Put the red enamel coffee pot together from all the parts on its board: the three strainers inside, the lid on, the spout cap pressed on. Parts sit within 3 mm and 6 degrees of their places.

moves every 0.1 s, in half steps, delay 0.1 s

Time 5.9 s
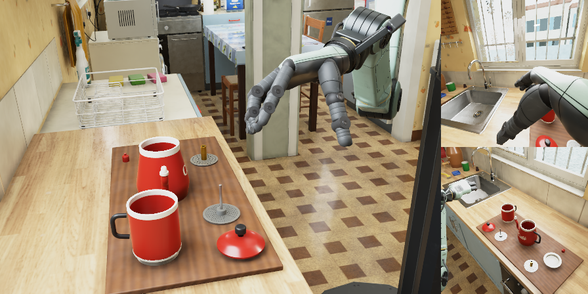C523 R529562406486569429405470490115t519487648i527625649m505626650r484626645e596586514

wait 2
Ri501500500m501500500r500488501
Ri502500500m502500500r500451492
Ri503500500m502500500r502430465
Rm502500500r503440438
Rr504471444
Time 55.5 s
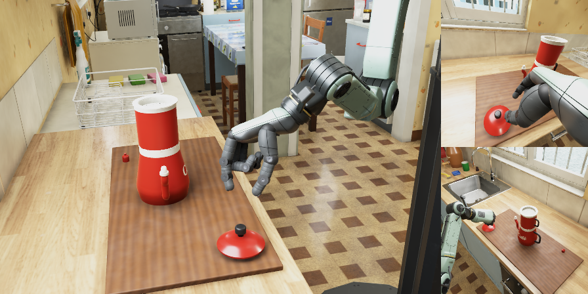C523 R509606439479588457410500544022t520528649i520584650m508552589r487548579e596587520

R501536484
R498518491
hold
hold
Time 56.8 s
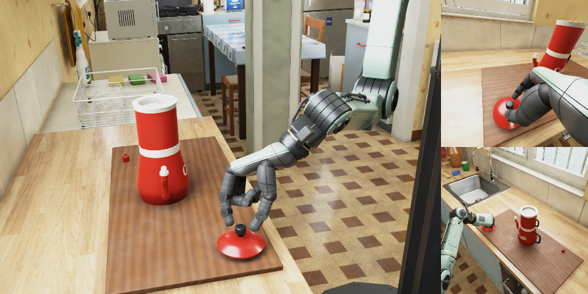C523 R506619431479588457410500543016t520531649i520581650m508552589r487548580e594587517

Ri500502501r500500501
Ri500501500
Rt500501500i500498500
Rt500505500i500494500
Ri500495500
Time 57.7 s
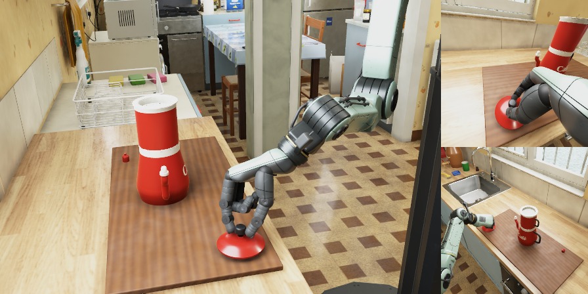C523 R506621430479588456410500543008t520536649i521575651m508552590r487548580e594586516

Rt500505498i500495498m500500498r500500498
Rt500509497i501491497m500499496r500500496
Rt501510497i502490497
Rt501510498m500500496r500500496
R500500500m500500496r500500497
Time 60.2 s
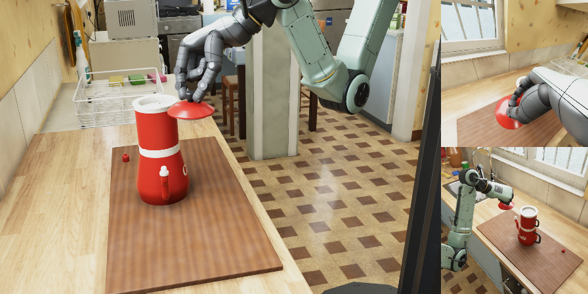C523 R483561462470587461421500561007t519538648i521573650m508554575r486551567e571578505

R443478579500512500500
R443500579500510500500
R447512572502510501500
R457514560501508502500t502510498
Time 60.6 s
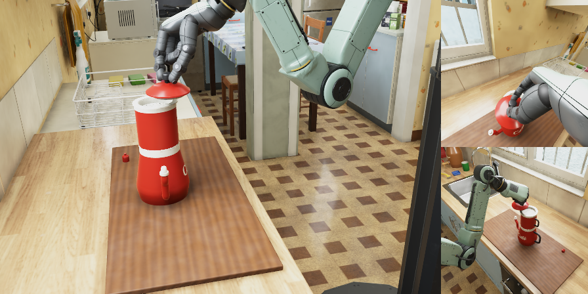C523 R470557479468587464426501567007t519538648i521573650m508554575r486551567e562575509

R471512541499506502500
R484508525
R493502510
hold
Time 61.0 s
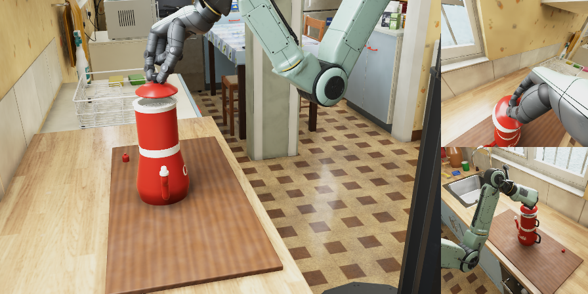C523 R464560488466587465429501570007t520538649i521573650m508554575r486551567e560575514

hold
hold
R497504497499500498500
R493508494497500495500
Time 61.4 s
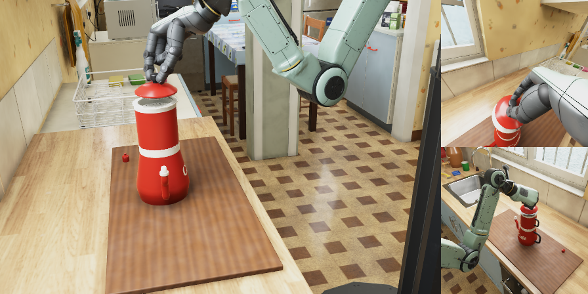C523 R463560487466587465429501570007t520538649i521573650m508554575r486551567e560575514

R493510494
R495512496499500498500
R497512497499500498500
R500510500
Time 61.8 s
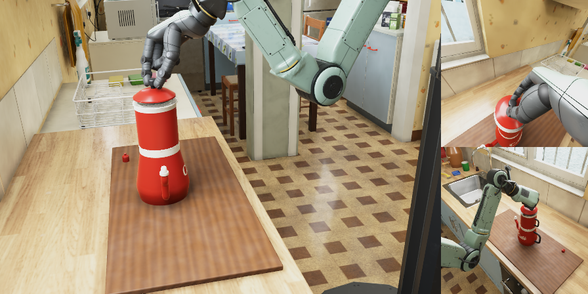C523 R462562486469588463429504570007t520538649i521573650m508554575r486551567e559575514

R501510502
R499510502
R499506502
hold
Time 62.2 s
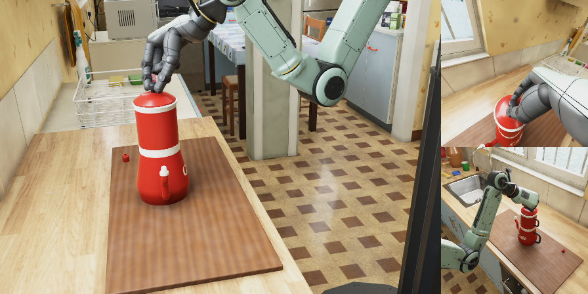C523 R462565486469588463429504570007t520538649i521573650m508554575r486551567e560575514

hold
Rt502507498i501493499
Rt500503499i500498499
Rt500499500i500501500
hold
Rt500499500i500501500
Rt500499500i500501500
Rt500497500i499503500
Rt500493500i499507500m500499503r500499504
Rt500494500m500499505r500498506
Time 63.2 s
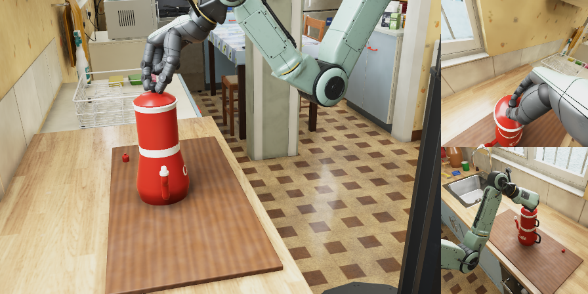C523 R462565486469588463429504570012t520534649i521577650m508554575r486551567e560576514

Rm500499510r500499506
Rt500499500m500501506r500499507
Rm500500504r500499506
Rm500500503r500499505
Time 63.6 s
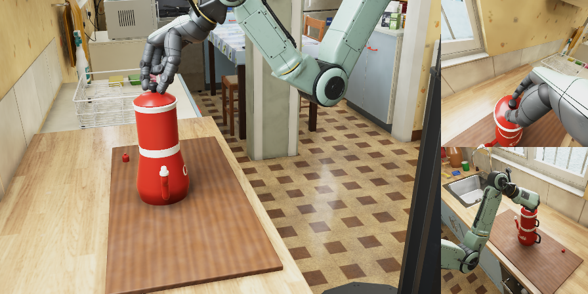C523 R462565486469588463429504570019t520529649i520582650m508553584r487549575e560576514

Rm500500503r500499503
Rm500500503
Rm500500503r500500501
hold
R500498500m500500502
R500486500
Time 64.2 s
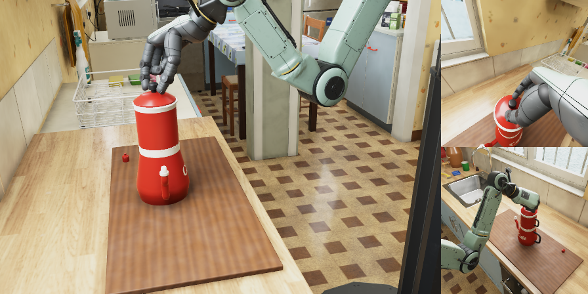C523 R462565486469588463429504570019t520529649i520582650m508552589r487548580e560576514

R497472503501498498500
R489454516505492497500
R479444529510484495500
R469458541515476492500
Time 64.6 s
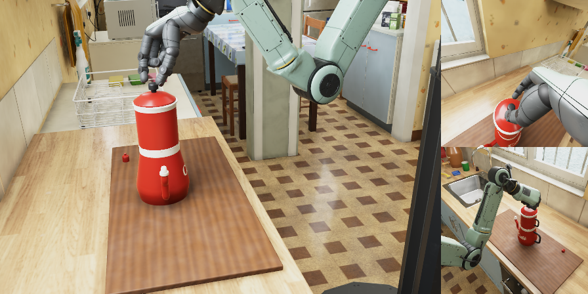C523 R461559488470588464427503568019t520529649i520582650m508552589r487548580e556573513

R464480550517472493500
R465502548519472493500
R468518543522472496500
R474532538521472498500
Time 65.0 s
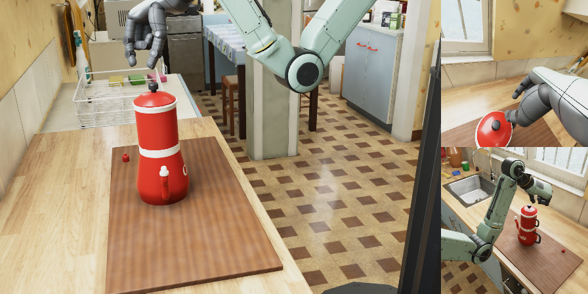C523 R454554498482594471415500553019t520529649i520582650m508552589r487548580e545567518

R475540534521472500500
R476546530522472502500
R478548531522472502500
R481552530520472502500
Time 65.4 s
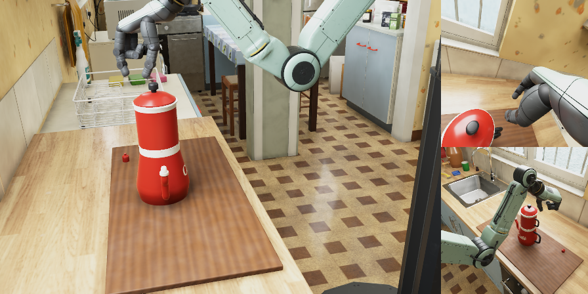C523 R448562506488598485405494532019t520529649i520582650m508552589r487548580e546568523

R481554528520472502500
R481556528522472504500
R482558524522472504500
R482560524522472504500
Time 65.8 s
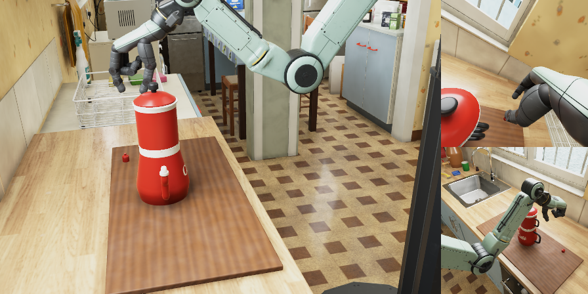C523 R444574513489599499401489508019t520529649i520582650m508552589r487548580e549571527

R482562524522472504500
R484562525522472504500
R484562525522472504500
R484564525522472504500
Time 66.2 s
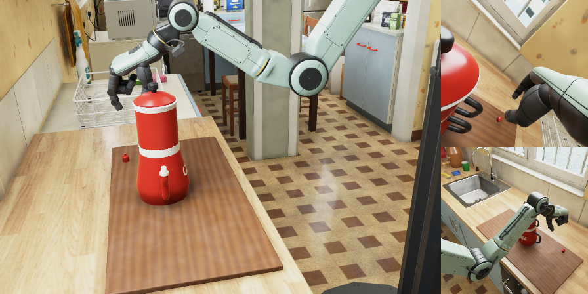C523 R440588520486598513402488484019t520529649i520582650m508552589r487548580e553574530

R484566525522472504500
R484570525522472504500
R484572525522474504500
R484570525517478505500
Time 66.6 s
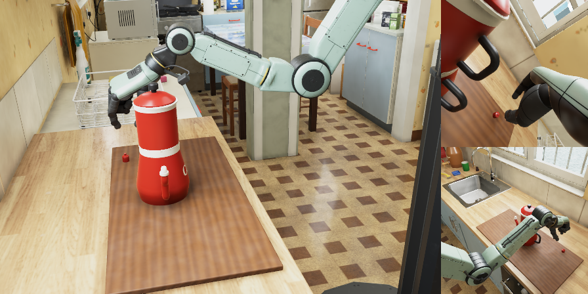C523 R435602526479594526408490461019t520529649i520582650m508552589r487548580e555575532

R484564525513482504500
R489548517508488502500
R493528508
R497512503
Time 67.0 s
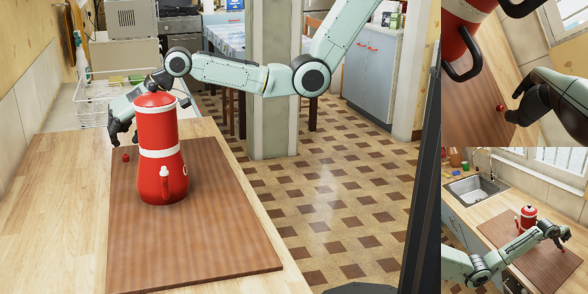C523 R432616531473591532415493448019t520529649i520582650m508552589r487548580e556576534

hold
R502498501502500501500
hold
R500500500
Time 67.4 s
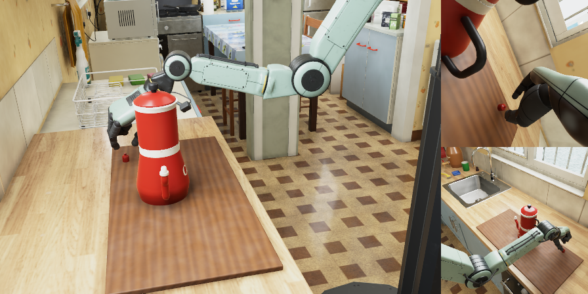C523 R432617532473590533415493448019t520529649i520582650m508552589r487548580e556576534

R498502499t500503500i500498500
R498512499
R498522499t500507499i500494499m500500498r500500498
R494534505t500502500i500498500m500501500r500500501
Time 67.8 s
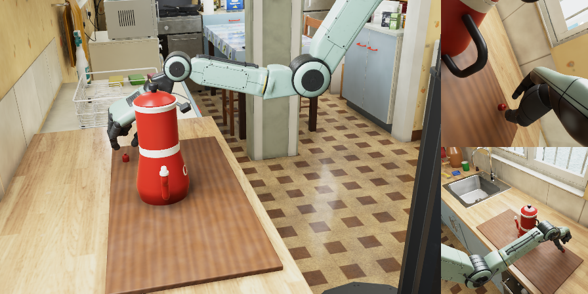C523 R431618532473590533415493448016t520531649i520581650m508552589r487548580e556576534

R491540508t500504499i500497499r500500499
R493534510t500499500i500501500m500500501r500500501
R495524509
hold
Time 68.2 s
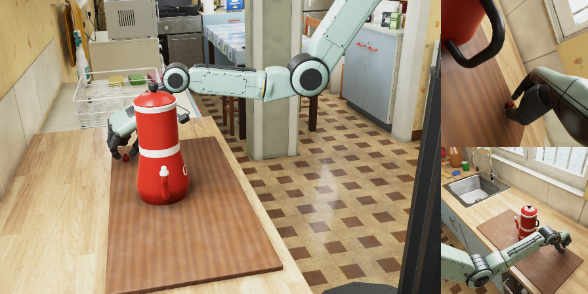C523 R430626533473590533415494448011t520535648i521578649m508553589r487548579e555575535

hold
R501502498t500501500
Rt500504500i500497500
hold
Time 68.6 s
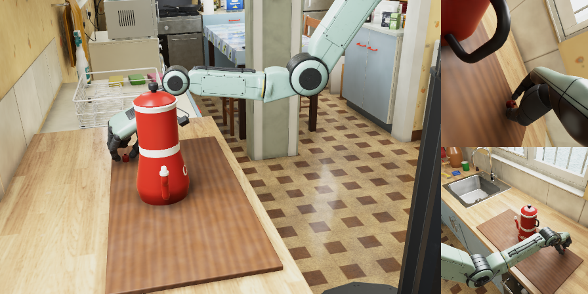C523 R430627533473590533415493448012t519534648i521579650m508552589r487548580e555575535

hold
Rt500504500i500497500
hold
Rt500504500i500497500
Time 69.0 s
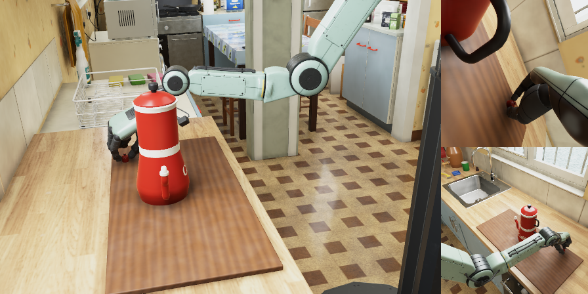C523 R430627533473590533415493448006t519538648i521575650m508552589r487548580e555575535

Rt501500500i500501500
Rt501503499i500497499m500500499r500500499
Rt502507498i501493498m500500496r500500496
Rt502508498i501492498
Rm500500496r500500496
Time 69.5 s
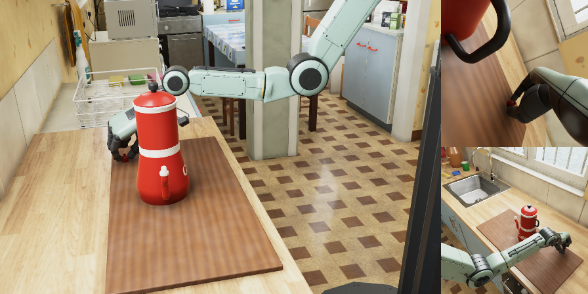C523 R429628533473590533415493448004t519540648i521574650m508552588r487548578e555575535

Rt501505499i500496499m500500496r500500497
Rt501503500i500499500m500500496r500500497
Rm500500496r500501497
R500498500m500500498
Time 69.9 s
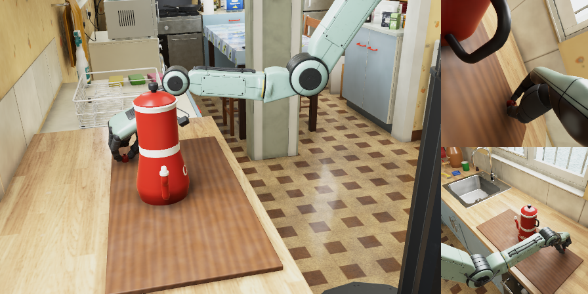C523 R429628533473590533415493448004t519540648i521574650m508553583r487549574e555575535

R502488501t501502499i501497499
R508472500t501504499i501495499m500500501
R530452498498498499500
R556438496t500505499r500500501
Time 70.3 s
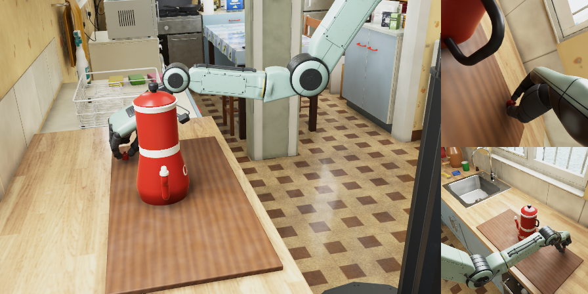C523 R430625533473590533415493448005t519540649i521574650m508553581r487549572e556575535

R575438495500496500500
R585446494t500506499i500494499m500500499r500501500
R592450494501496498500i501493498m500501498r500501498
R592448492501494498500t501507498i501492498m500501497r500501497
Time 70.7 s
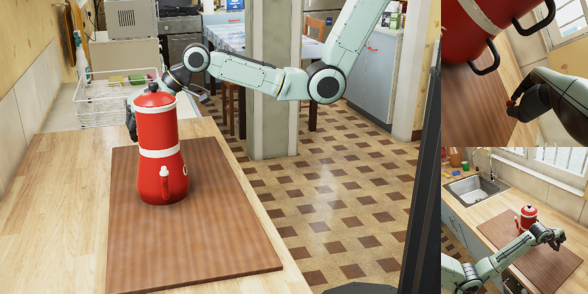C523 R446611532471590532416492446004t519540649i521574650m508553581r487550572e568582535

R592448492t501508497i501492497m500501497r500501497
R595450491501496498500t501509497i501492498m500500497r500501497
R592454477501494498500
R589460462m500500498
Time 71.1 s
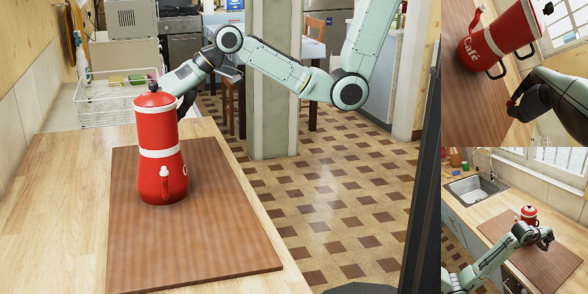C523 R466600531469590531419492442004t519541648i521574650m509554578r486551569e583586535

R578472440499496496500
R566484419499494496500
R555494408501496498500
R548498404501496498500
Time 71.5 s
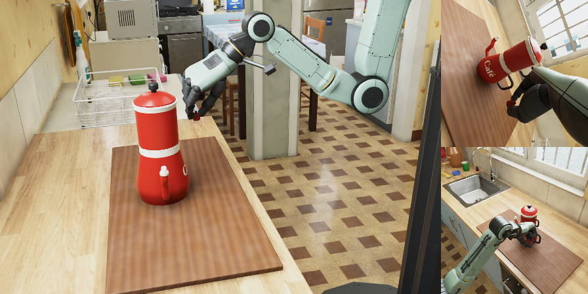C523 R484593518469590529421492439004t519541648i521574650m509554576r486551568e594588534

R544500402499494498500
R540500401498494499500
R518500399498494499500
R490500399498494499500
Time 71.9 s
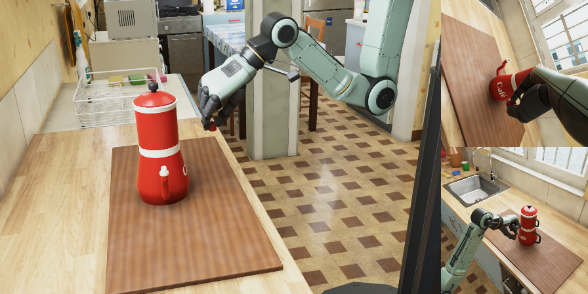C523 R494593496468590529423493437004t519541648i521574650m509554576r486551568e598589532

R456500410498494499500
R429500423498494499500
R416500431498494499500
R414498437498494499500
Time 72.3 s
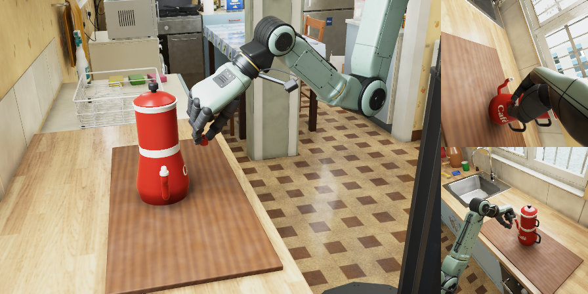C523 R486593476467590528426493434004t519541648i521574650m509554576r486551568e586586523

R422498446
R433498453499496502500
R451498467
R470498481
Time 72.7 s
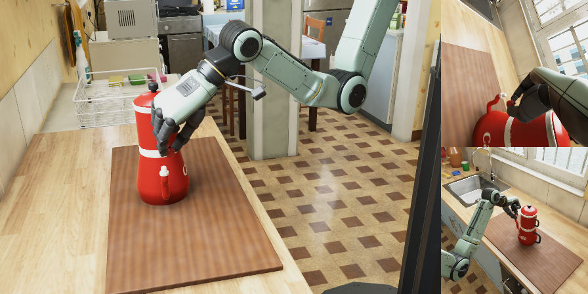C523 R469593463467591527427494431004t519541648i521574650m509554576r486551568e571580513

R486500492498498501500
R496498499t500506499i501492498
Rt500503499i501495498m500500501
Ri501496499m500500503r500499502
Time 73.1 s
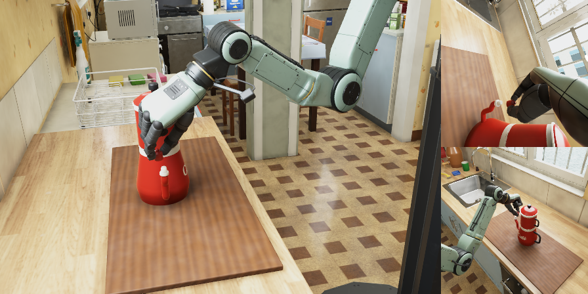C523 R465593460467591526428493431004t519541648i521574650m509554576r486551568e568578511

Rm500499504r500499503
R506504495m500499504r500499504
R511508491i500496499
R512512489
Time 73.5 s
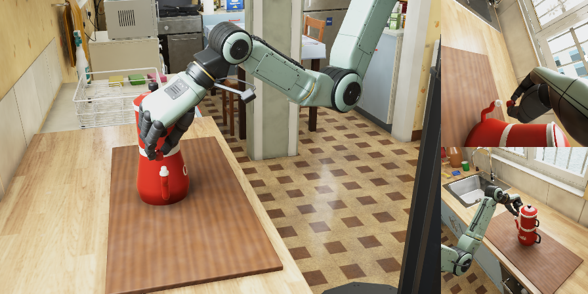C523 R466593460466591526428493431004t519540648i521574650m509553580r487550571e569579511

R509514492
R503516497
R500516500
R500516500
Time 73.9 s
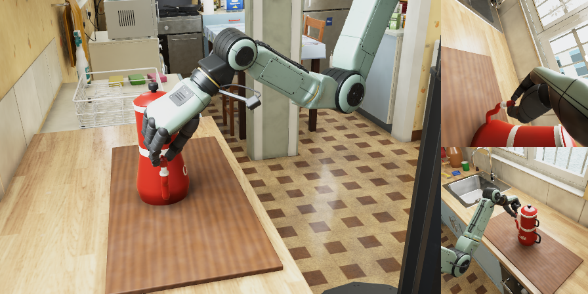C523 R468596458466591526428493431004t519540648i521574650m509553581r487550572e571579511

R500514500
R500508500
hold
hold
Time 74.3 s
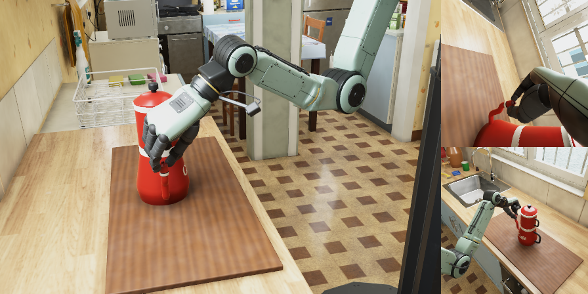C523 R468599458466591526428493431004t519540648i521574650m509553581r487550572e571580512

Rt501505499i501494498m499500501r500499501
Rt501509498i501491497m499500499r500500499
Ri501490497m500501497r500501497
Rt501510498r500501497
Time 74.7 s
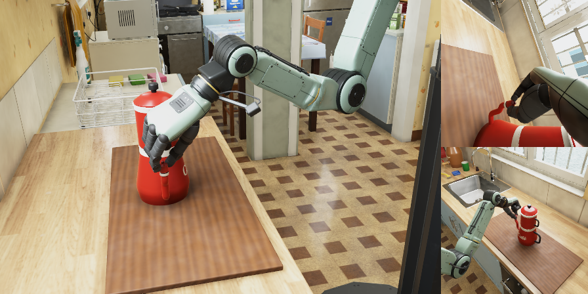C523 R468599458466591526428493431004t519540648i521573650m508553581r487550572e571580512

Rm500501497r500501497
hold
hold
hold
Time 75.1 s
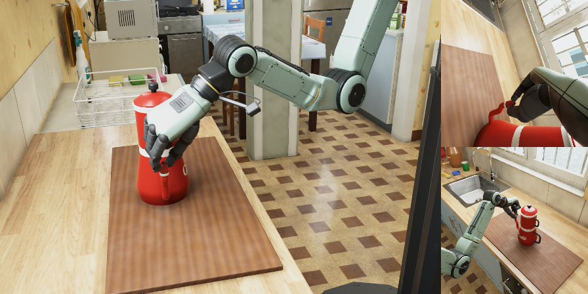C523 R468599458466591526428493431004t519540649i521573650m508554577r486551568e571580512

hold
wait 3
R500504500
R499508502
R501512502
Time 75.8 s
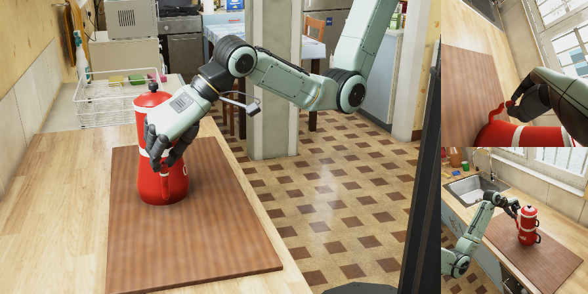C523 R468599458466591526428493431004t518540649i521573650m508554577r486551568e572580512

R499514502t502512497i502489497m500500499r500501499
Rt503514496i502486496
Rt504516495i503485495
Rt504518494i503483494
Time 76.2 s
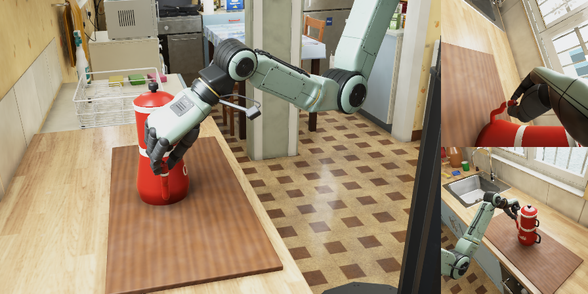C523 R468601458466590526428493431003t518541649i521572650m508554576r486552567e572580512

Rt504520493i503481493
Rt504521492i503480492
R500508500
R499512502t504521493
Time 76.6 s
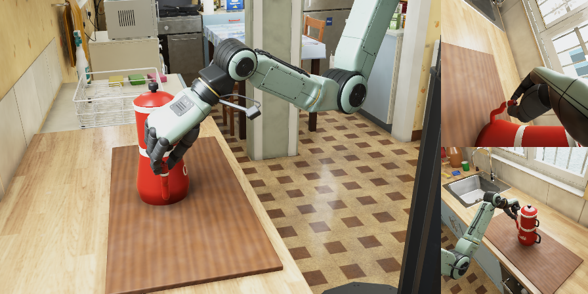C523 R468601458466590526428493431002t518541648i521572649m508554576r486552567e572580512

hold
hold
hold
R499512502
